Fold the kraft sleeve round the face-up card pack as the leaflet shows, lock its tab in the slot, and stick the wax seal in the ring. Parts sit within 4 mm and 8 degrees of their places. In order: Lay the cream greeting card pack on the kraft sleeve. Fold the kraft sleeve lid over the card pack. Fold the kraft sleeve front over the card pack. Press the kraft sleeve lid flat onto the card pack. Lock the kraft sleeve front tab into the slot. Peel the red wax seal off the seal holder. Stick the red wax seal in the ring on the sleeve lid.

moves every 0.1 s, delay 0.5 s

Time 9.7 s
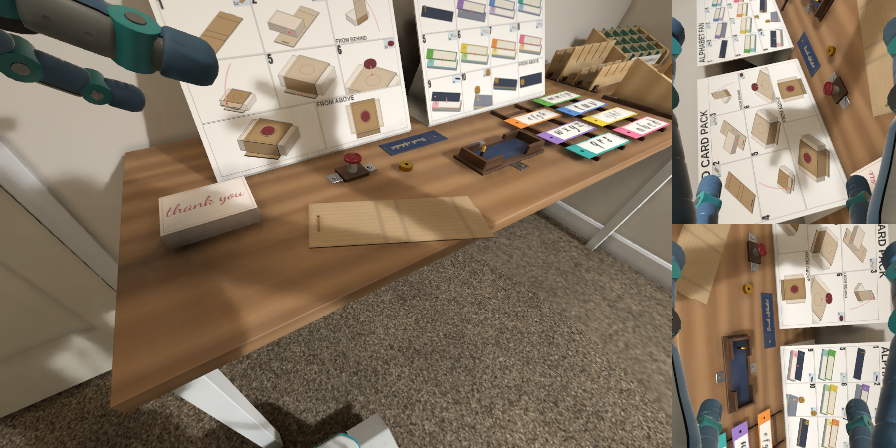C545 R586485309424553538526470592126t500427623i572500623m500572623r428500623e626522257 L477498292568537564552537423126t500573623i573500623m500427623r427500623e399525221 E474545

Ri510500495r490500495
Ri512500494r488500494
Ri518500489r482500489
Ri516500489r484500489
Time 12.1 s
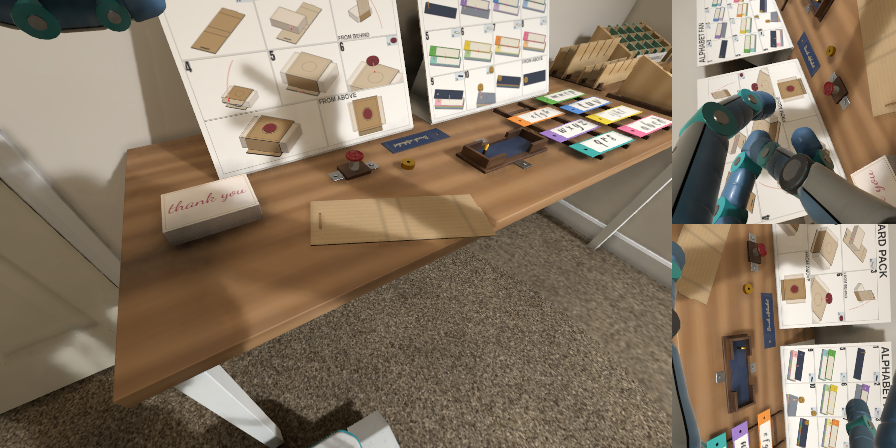C545 R586485309425553539526470592126t500427623i595500610m500572623r405500610e626522257 L477498292568537564552537423000t500482615i514500622m500479625r486500622e399525221 E475545

R493501501499495508500t500504501i501500499m500495502r499500499e499502490 L499500499509497502500i501500499r499500499
R485503502497490518500t500502500i502500498m500499500r498500498e497505480 L498502498520493504500
R479505503495485528500t500504500m500496500e484516487 L497504496530489506500
R474506504494482534500i502500498m500495499r498500498 L496504497538487508500
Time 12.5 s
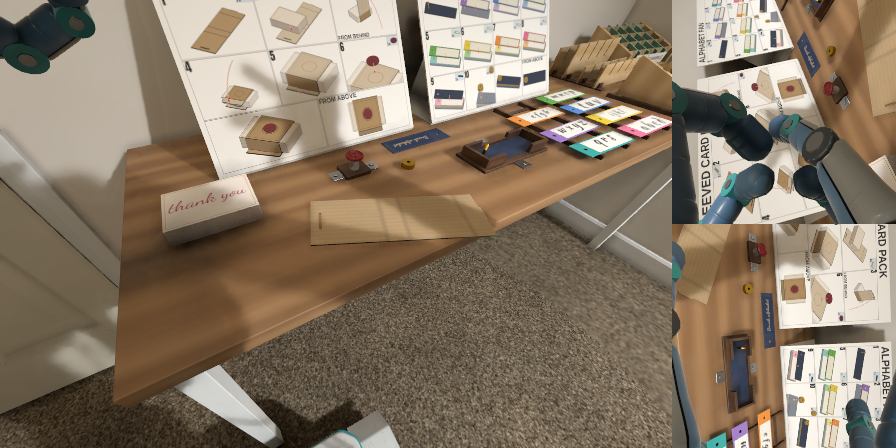C545 R586485309425553539526470592126t500427623i595500610m500572623r405500610e626522257 L477498292568537564552537423002t500497622i518500593m500482594r482500593e399525221 E475545

R470507506493481536500t500504499m500497499 L495506498541487510500
R468507506491481536500t500503499m500497499 L495508498541488513500
R468508505489481536500t500503500m500496500 L495509497540489516500
R467510505486481535500t500503500m500495500 L496509498539491519500
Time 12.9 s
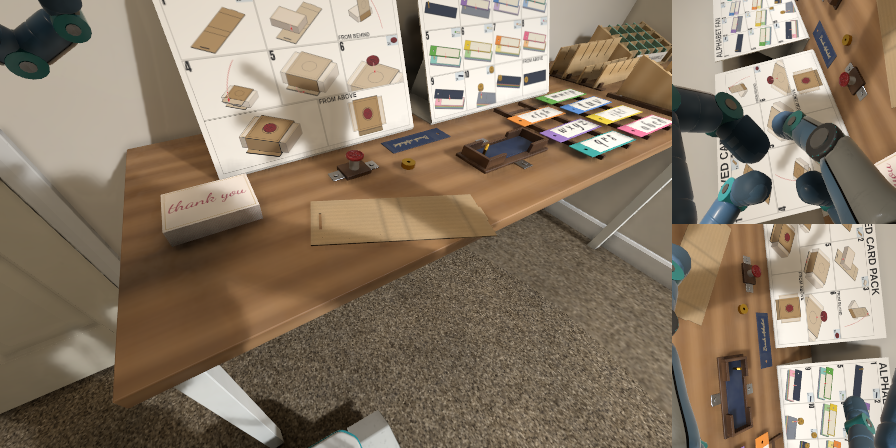C545 R583486309416544531522475594126t500430624i594500610m500569624r406500610e625523252 L476499292563529572554550432006t500500623i519500591m500480591r481500591e401528216 E475545

R466511505482481532500t500503500m500495500 L495511498538492521500
R465511504478481529500t500503500 L495512499538493523500
R465512503475480527500t500503500 L496512498537494525500
R465513503474480526500t500502501m500495501 L495512499535495526500
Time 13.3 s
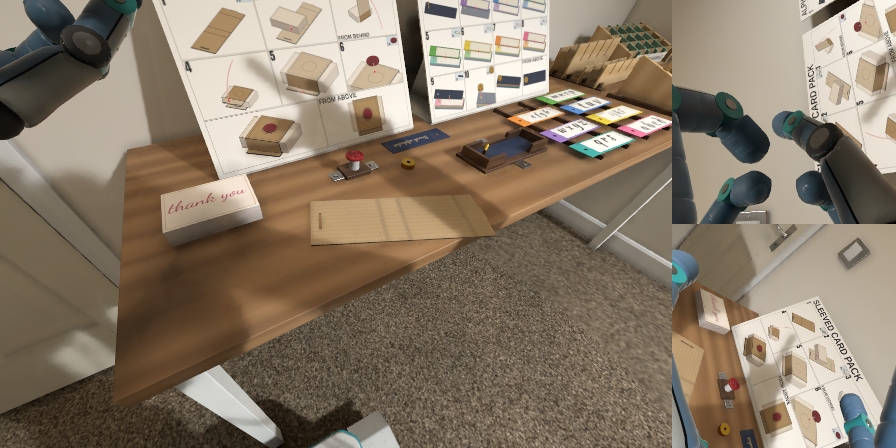C545 R570488311400495502503494600117t500435623i594500611m500565623r406500611e607536255 L474502292547490588551584482006t500500623i519500591m500480591r481500591e412539192 E475545

R465513503471481522500t500507501i500500499m500486501r500500499 L494512499533496528500
R464514503469480518500t500499500i502500498m500499500r498500498 L494512499532497530500
R464515502467479513500t500500499i503500497m500504499r497500497 L494513499530497532500
R464515502465479508500i503500497r497500497e495497470 L494514499529497533500
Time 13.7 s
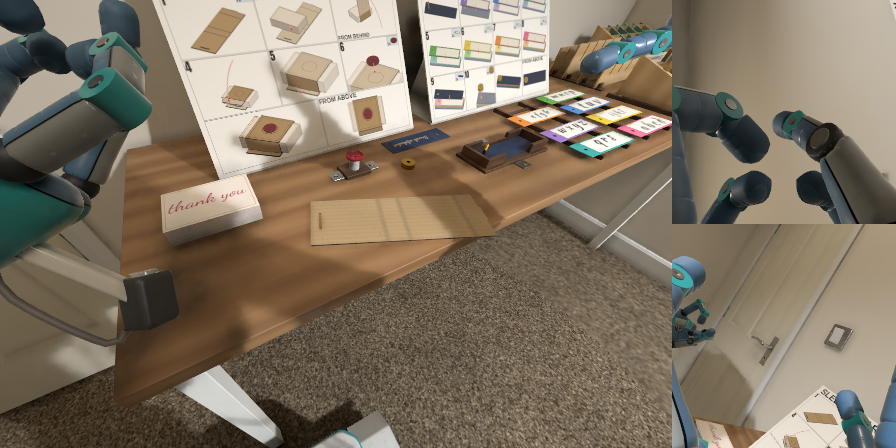C545 R556492312418446484472515595107t500439623i594500611m500560623r406500611e584544254 L472506291546457578520590539006t500500623i519500591m500480591r481500591e420542184 E475545

R465516502465479503500i503500497r497500497e509497470 L494514499527498534500
R466517502465479500500e510496473 L495514499525498536500
R465517503464479495500e514495477 L494514499524499537500
R465517503465479490500 L494514498522499538500
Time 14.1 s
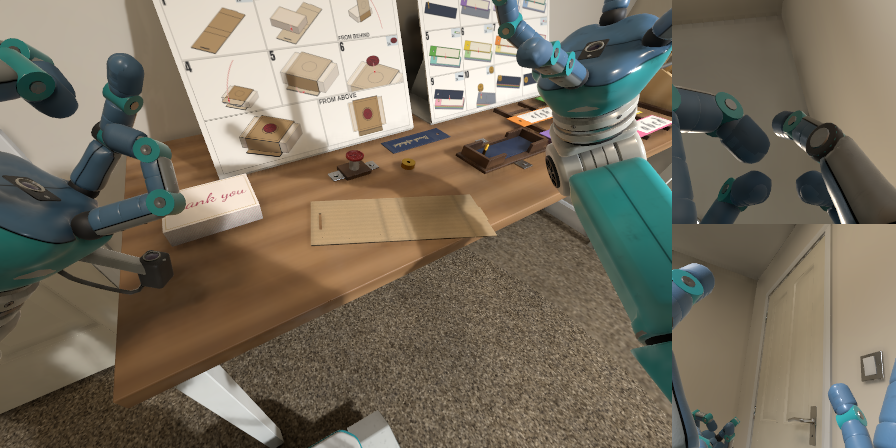C545 R541498314446416494437536569094t500443624i592500612m500551624r408500612e565545245 L469512290564446556482560578006t500500623i519500591m500480591r481500591e418542191 E475545

R466518503467480484500 L495515498520499539500
R467518503469481480500 L495515498518499540500
R472516503474484480500 L496513498513498535500e468470508
R477513503480487482500 L497511498510498529500
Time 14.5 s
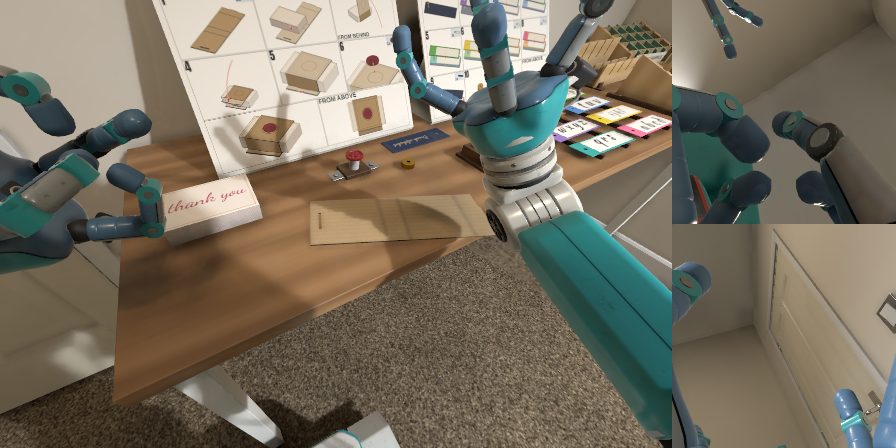C545 R525505316449417523419555519103t500442623i592500612m500559623r408500612e564544232 L467519290586467540461508592006t500500623i519500591m500480591r481500591e406536198 E475545

R479511502483489483500 L498510498508499526500
R481509502485491484500 L497509499506499524500
R484508502488493485500 L498508499505499521500e486477513
R486507501491494486500 L499507499504499518500e491483512
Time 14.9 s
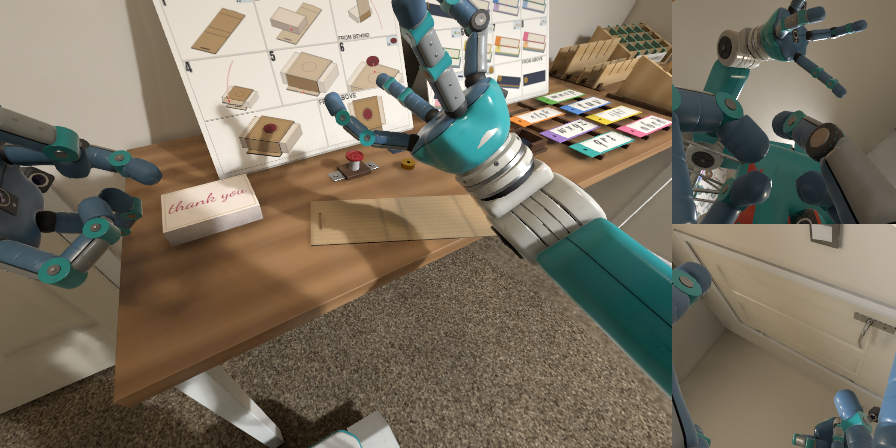C545 R509514318424448539435567464104t500442623i592500612m500559623r408500612e580543231 L465527289592510537470459586006t500500623i519500591m500480591r481500591e390524202 E475545

R488508502492494486500 L498506499504498517500
R488509504491495485500e502443576 L498506499504498517500
R486510503491495483500 L499505499503499516500
R484511502491494481500e478445560 L500505499503499514500
